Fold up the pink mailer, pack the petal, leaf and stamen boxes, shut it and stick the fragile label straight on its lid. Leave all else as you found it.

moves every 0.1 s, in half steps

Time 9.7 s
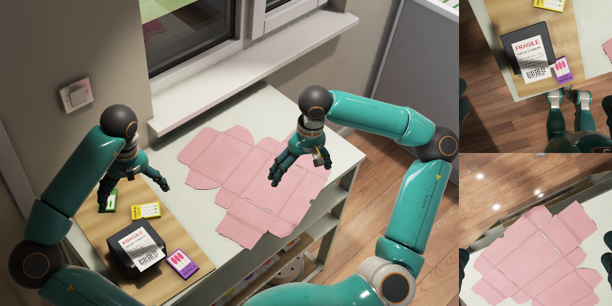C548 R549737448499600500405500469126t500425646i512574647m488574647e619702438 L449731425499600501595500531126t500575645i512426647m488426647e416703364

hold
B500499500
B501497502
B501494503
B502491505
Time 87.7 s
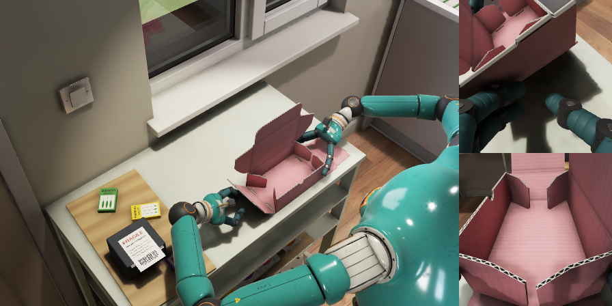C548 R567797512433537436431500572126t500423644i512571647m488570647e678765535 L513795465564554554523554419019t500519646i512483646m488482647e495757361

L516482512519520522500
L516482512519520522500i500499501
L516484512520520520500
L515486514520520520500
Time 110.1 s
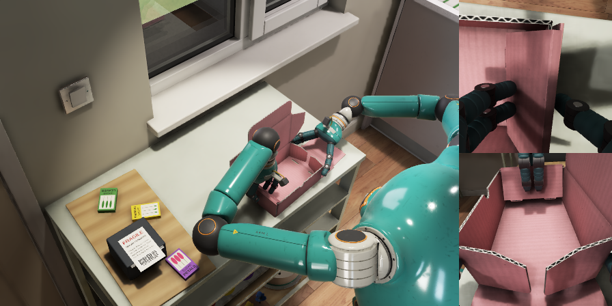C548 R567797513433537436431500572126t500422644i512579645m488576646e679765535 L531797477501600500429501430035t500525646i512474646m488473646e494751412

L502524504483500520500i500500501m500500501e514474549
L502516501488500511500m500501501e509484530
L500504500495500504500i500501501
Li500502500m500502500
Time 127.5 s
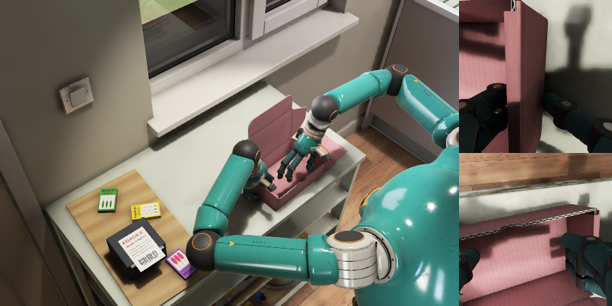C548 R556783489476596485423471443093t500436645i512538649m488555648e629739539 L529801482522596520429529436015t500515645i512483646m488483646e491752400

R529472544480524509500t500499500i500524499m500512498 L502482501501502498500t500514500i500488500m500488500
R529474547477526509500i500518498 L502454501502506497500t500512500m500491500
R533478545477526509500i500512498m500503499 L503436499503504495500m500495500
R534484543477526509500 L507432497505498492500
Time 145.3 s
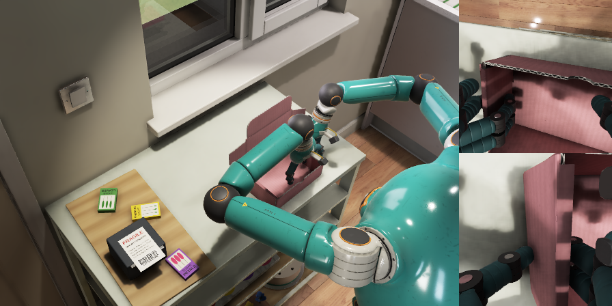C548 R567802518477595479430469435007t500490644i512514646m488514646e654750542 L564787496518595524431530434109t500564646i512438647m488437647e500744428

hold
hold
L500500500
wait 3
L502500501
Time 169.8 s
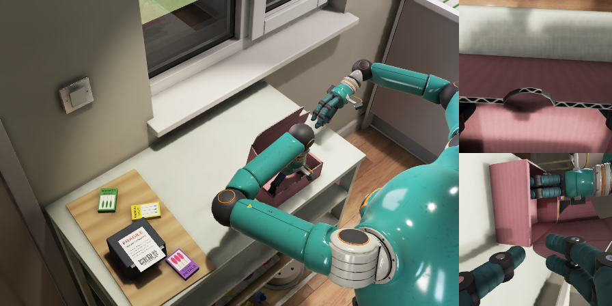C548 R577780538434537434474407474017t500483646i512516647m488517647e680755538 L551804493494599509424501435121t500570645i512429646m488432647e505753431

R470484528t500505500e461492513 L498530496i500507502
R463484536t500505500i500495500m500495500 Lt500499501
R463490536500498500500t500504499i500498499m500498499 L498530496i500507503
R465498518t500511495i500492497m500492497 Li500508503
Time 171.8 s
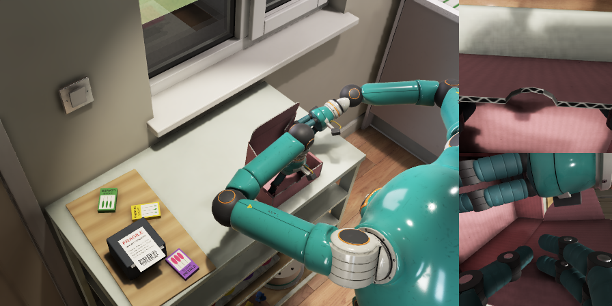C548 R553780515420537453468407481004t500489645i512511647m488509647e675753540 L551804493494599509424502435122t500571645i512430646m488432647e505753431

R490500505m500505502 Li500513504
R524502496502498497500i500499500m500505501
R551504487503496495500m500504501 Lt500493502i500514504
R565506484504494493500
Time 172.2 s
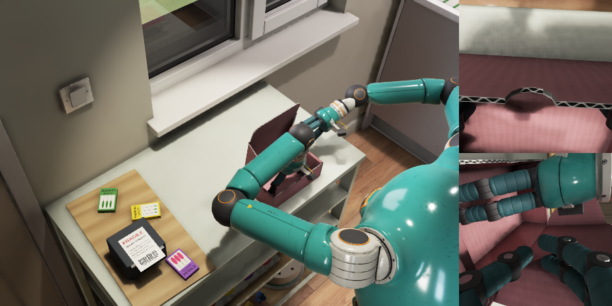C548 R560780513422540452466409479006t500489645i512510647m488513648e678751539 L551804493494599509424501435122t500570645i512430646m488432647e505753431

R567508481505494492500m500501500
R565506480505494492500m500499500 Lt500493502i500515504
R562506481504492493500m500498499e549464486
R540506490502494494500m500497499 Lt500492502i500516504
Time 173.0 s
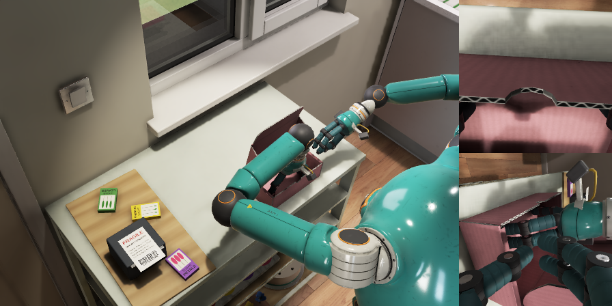C548 R575781509427547450461412473004t500489645i512510647m488511647e691743536 L551804493494599509424501435122t500570645i512430646m488432647e505753431

Lt500491503i500518504
hold
R498502503 Li500518504
Lt500490503
R498502503 Li500519504
hold
Lt500489503
R504504505495502497500t500492500i500508500m500507500 L499510494t500488501i500515502m500507500
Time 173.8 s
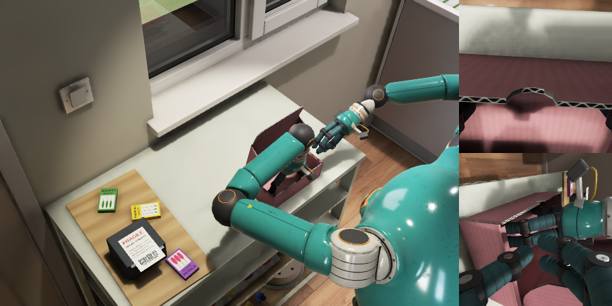C548 R575782509427547450461412474005t500489645i512510647m488511647e691743536 L551804493494599509424501435121t500570645i512430646m488433647e505753431

R516510515488506490500t500484500i500516500m500515500 L502468494t500486501i500515501m500512500
R526512519481508485500t500477500i500523500m500523500 L503424492502500501500t500489500m500511500
R531506515478508483500t500474500i500527500m500527500 L499398487508500498500t500495499i500510499m500511499
R530502512478508483500t500473500i500528500m500528500 L481410471509500497500t500497500i500511500m500511500e470450469
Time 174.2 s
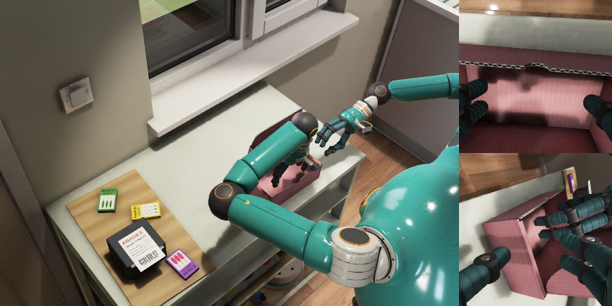C548 R581783513429547447450414489055t500463646i512535647m488535647e694742535 L551788490495599512424504435091t500556646i512448647m488447646e503746431

R528502511478508483500t500474500i500527500m500527500 L455436452507500497500t500497500m500511500
R530502509478508483500i500518499 L435462439t500494500i500505500m500506500
R531502508478506483500i500510499m500510499 L425482435501500498500t500491500i500503500m500504500
R535502520476506482500 L422490433t500498500i500504500m500504500
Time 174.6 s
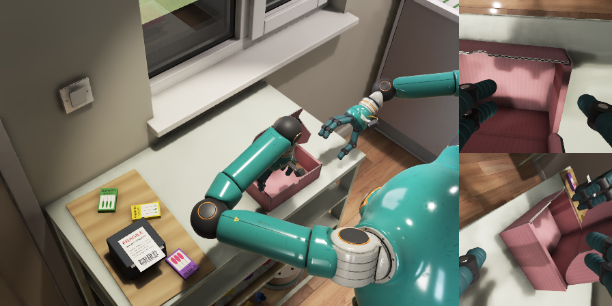C548 R588783515432547443439421507098t500442646i512557647m488557647e698738533 L536780477496599515424507435077t500549646i512455647m488455646e493740414

R541508550476508482500 L421492430t500484499i500516499m500516499
R545512574476508482500 L429492429498498499500t500497500i500500499m500501500
R546514580476506482500 L445492419494494498500t500498500i500499500m500499500
R545516579477506480500e494530501 L463490410491490499500i500492500m500492500
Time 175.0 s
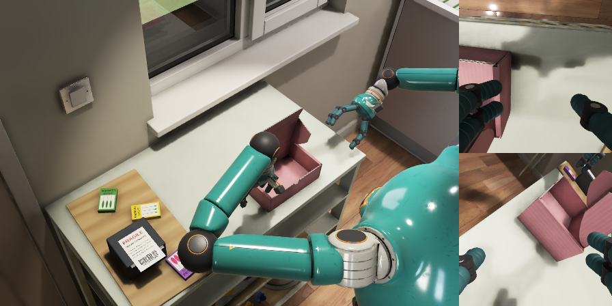C548 R598785531435545438430433524100t500441646i512558647m488558647e699738533 L522778459496599513426506433068t500544646i512459646m488459646e488736391

R545514579477508480500e493548500 L484490402487486499500
R546516580476508482500e484554502 L497490398484482499500
R546516580476508482500e474544507 L501490398484480499500
R545516579477508480500e466528512 L502492418487484499500
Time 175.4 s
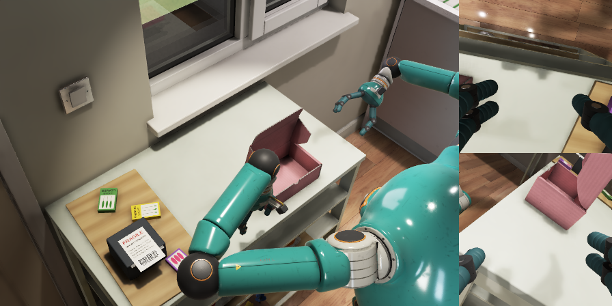C548 R608788549438542434424450540100t500441646i512558647m488558647e696748533 L522775437496600502436499424072t500545646i512456646m488456646e489728372

R545516579477508480500e456522517 L501498458492492497500
R534512565479506484500e453518517
R516508531
hold
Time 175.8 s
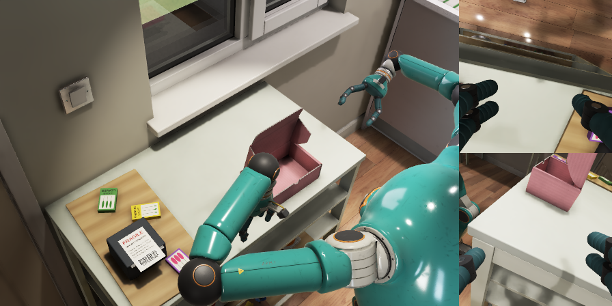C548 R614790559439540432421462548100t500441646i512558647m488558647e688752536 L522775434497600500437498422072t500545646i512456646m488456646e490726367

R498500499
hold
hold
hold
R501500498 L501500498
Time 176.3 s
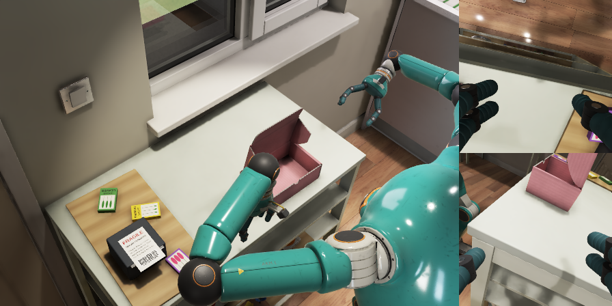C548 R614789559439540432421461548100t500441646i512558647m488558647e688752536 L522775434497600500437498422072t500545646i512456646m488456646e490726367

hold
hold
hold
B500501500
B501504499
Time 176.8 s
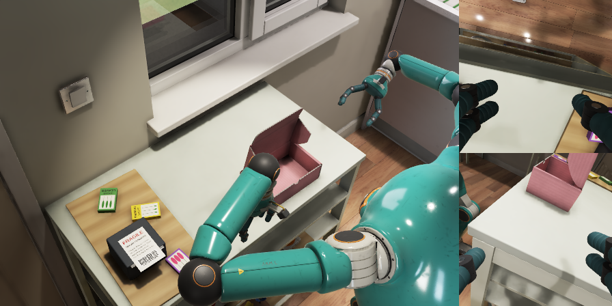C548 R614789559439540432421461548100t500441646i512558647m488558647e688752536 L522775434497600500437498422072t500545646i512456646m488456646e490726367

L500500500 B501509497
B502514495
B502519493
B503524492
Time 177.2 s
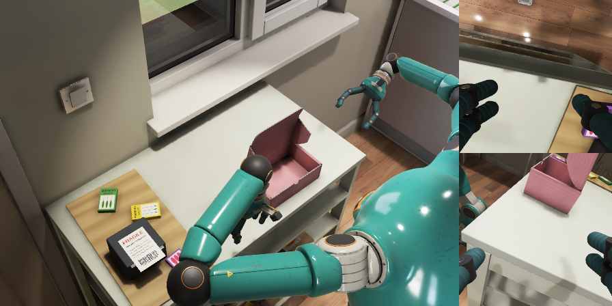C548 R611790555438540433422461549100t500441646i512558647m488558647e685752532 L516775432497600500436498423072t500545646i512456646m488456646e484726366

B504527491
B504530490
B504532489
B505534488
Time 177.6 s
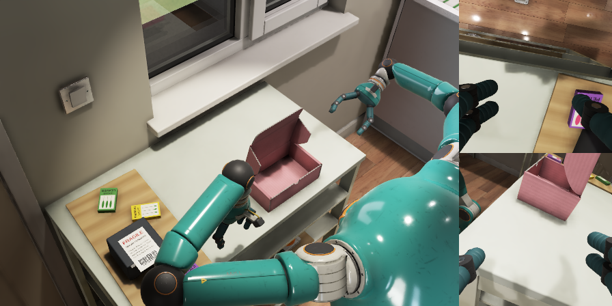C548 R604789548435540435424461552100t500441646i512558647m488558647e678752523 L506775428497600500433498426072t500545646i512456646m488456646e472726363

B505535488
B505536488
B505536487
B504535488
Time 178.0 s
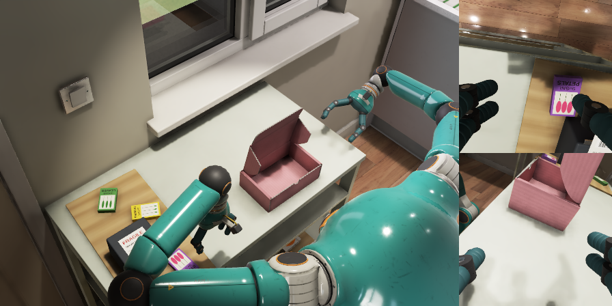C548 R596789540433540438426461555100t500441646i512558647m488558647e668752512 L493775424497600500430498428072t500545646i512456646m488456646e457726360

B504533489
B504530489
B504527490
B503524492
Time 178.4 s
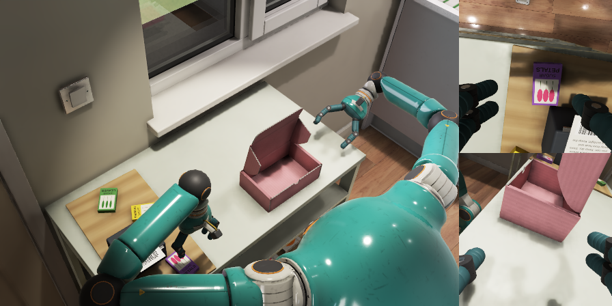C548 R589789534431540440428461557100t500441646i512558647m488558647e660752503 L482775421497600500428498430072t500545646i512456646m488456646e444726359

B503520493
B502516494
B501511496
B501506498
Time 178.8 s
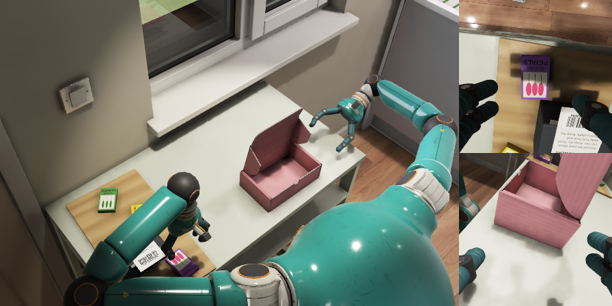C548 R585789531430541441428461558100t500441646i512558647m488558647e656752498 L477775419497600500427498432072t500545646i512456646m488456646e437726358

hold
hold
hold
hold
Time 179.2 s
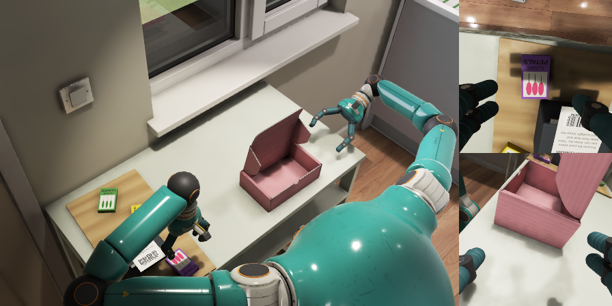C548 R585789531430540441428461558100t500441646i512558647m488558647e656752498 L477775419497600500427498432072t500545646i512456646m488456646e436726358

hold
hold
hold
R495512485489504495500t500493500i500507500m500507500 L497518501500498500500
R490524472479510489500t500484500i500516500m500515500 L493536500500496500500
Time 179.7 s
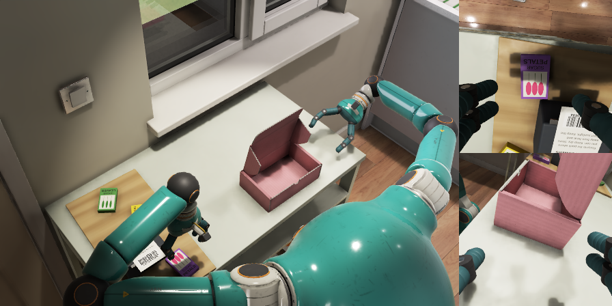C548 R585790530430540441429464560102t500440646i512559647m488559647e656752498 L477777419497600501428498431072t500545646i512456646m488456646e436726357

R481528466474512488500t500476495i500522496m500522496e511526486 L491544499500496500500
R473522468476510489500t500478491i500525489m500525489e507534485 L493540500500496500500
R468522468476510489500t500482490m500518490e504534486 L497524501
R466518471474512488500t500489492e501532487 L499508502
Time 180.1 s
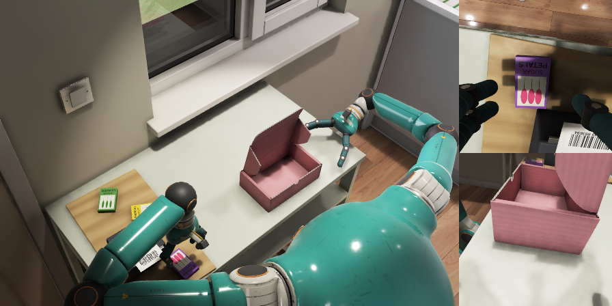C548 R579796522428535439432483571126t500414639i512586639m488586639e658759495 L475785419497600500429498429072t500545646i512456646m488456646e436729356

R465512480475512487500t500494496e494530491
R464510486479510489500t500499499
R466506486487506494500
R471502482t500501500
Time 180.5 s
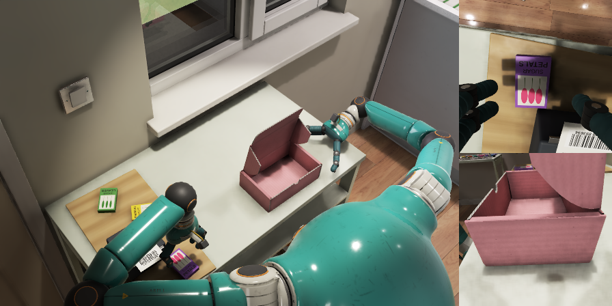C548 R571798518427531440436500577126t500409635i512590636m488590636e656763494 L475785420497600500429498429072t500545646i512456646m488456646e436729356

R475502479
R476502478
R476502478
R477500480
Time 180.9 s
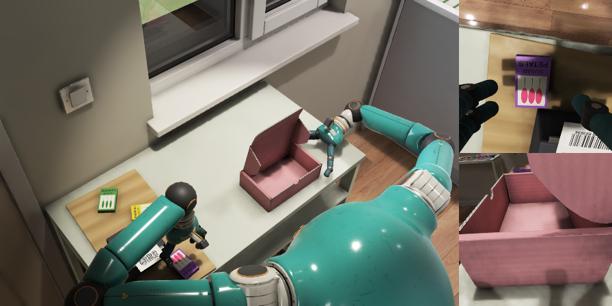C548 R566798513427531440436500577126t500409635i512590636m488590636e657765493 L475785420497600500429498429072t500545646i512456646m488456646e436729356

R486500489
R495500497
hold
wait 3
R503498499
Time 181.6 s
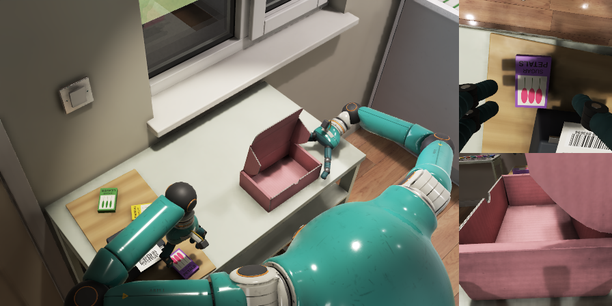C548 R564798512427531440436500577126t500409635i512590636m488590636e656765493 L475785420497600500429498429072t500545646i512456646m488456646e436729356

hold
hold
hold
R500498507t500508506i500493506m500492506 L496532502502500501500
R500496514t500511508i500489508m500488508 L494564506503500502500
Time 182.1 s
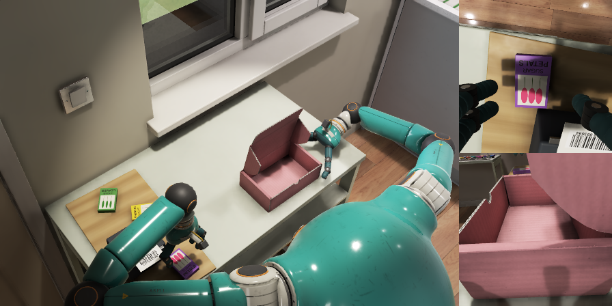C548 R565798512427531440436500577126t500410636i512589637m488589637e656765493 L475787420497600501429498429072t500545646i512456646m488456646e436731356

R500498512t500512508i500488508m500488508 L497566505503500502500
R503498507t500512506i500486506m500487506 L497552505503500502500
R506500499t500511504i500487504m500488504 L498542503505500503500
R504500493t500499499i500501500m500489502 L498534503505500503500
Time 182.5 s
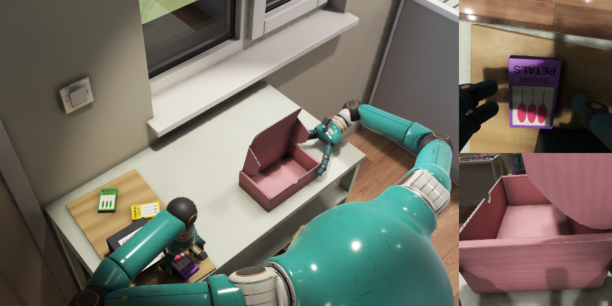C548 R565798514427531440436500577126t500423644i512576645m488575645e656765493 L474800421495600503429499429072t500545646i512456646m488456646e436737356

Rt500499500i500501500m500501500 L499518502
R501500498t500508503i500496502m500498502
Rt500518506i500487504m500493503
Rt500518506m500488504
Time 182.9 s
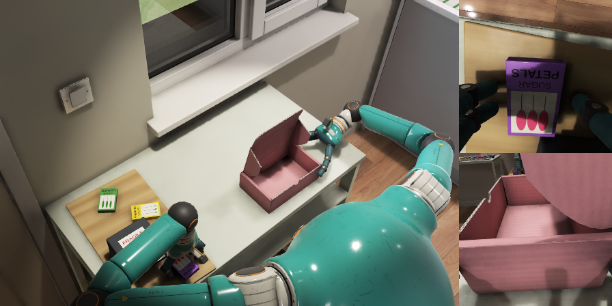C548 R565798513427531440436500577126t500424644i512576645m488576645e656765493 L474802421494600504429499429072t500545646i512456646m488456646e436738356

Rt500521507i500480506m500479505
Rt500522507m500479505
Rm500480505
Ri500483505m500482505
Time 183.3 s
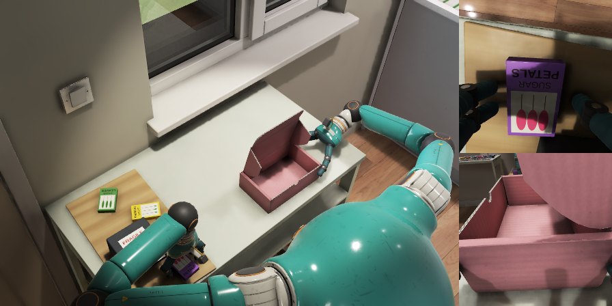C548 R565798513427531440436500577126t500423644i512574645m488573646e656765493 L474802421494600504429499429072t500545646i512456646m488456646e436738356

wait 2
Lt500493499i500509500m500509500
Lt500489499i500512500m500512500
Lt500489499i500512500m500512500
Lt500488500i500512500m500512500
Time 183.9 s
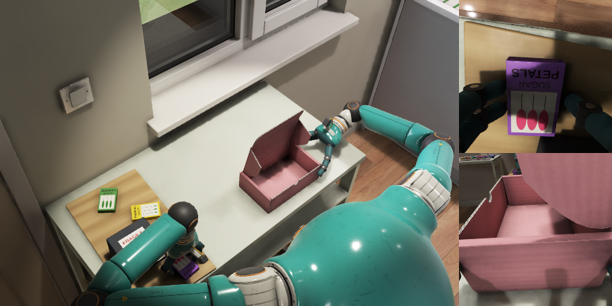C548 R565798513427531440436500577126t500423644i512574645m488573646e656765493 L473802421494600504429499429053t500536645i512466646m488465646e436738356

Lt500498500i500502500m500502500
Lt500495499i500503499m500503499
Lt500492498i500505499m500505499
hold
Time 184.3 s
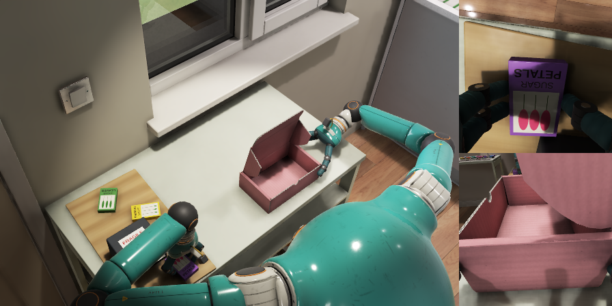C548 R565798513427531440436500577126t500423644i512574645m488573646e656765493 L473802421494600504429499429047t500532645i512468646m488468646e436738356

Lt500491498i500507499m500507499
L501502498t500492499
Li500507499m500507499
hold
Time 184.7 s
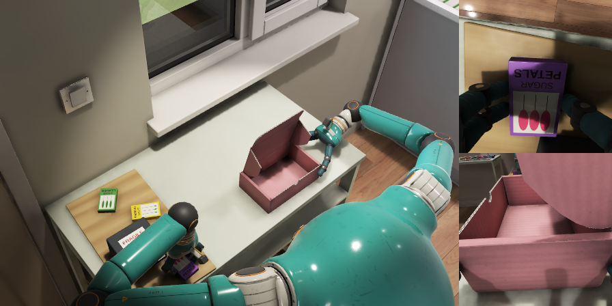C548 R565798513427531440436500577126t500423644i512574645m488573646e656765493 L474802421494600505429499429046t500532645i512469646m488469646e436738356

L501490498
L503468495
L516450505501500503500
L536448525501502503500
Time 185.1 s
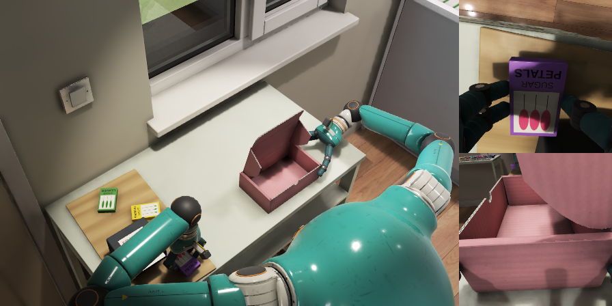C548 R565798513427531440436500577126t500423644i512574645m488573646e656765493 L476795422493600505429499429046t500532645i512469646m488469646e436736357

L555458547503504502500
L566470564503504502500
L573478571502504504500
L576482570505504503500e531504629
